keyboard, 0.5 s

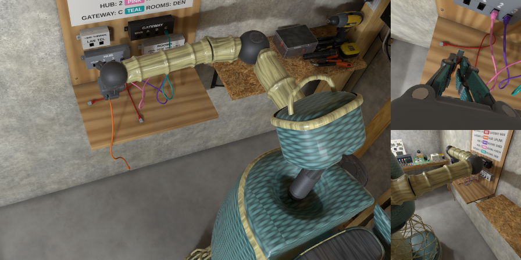R -172 1208 966, -16 90 41, 93 0 36, 12. Base. Camera 2260, 10 82 56, 99 -12 0

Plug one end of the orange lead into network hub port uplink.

> a46 f12 w82 i6 j2 x11
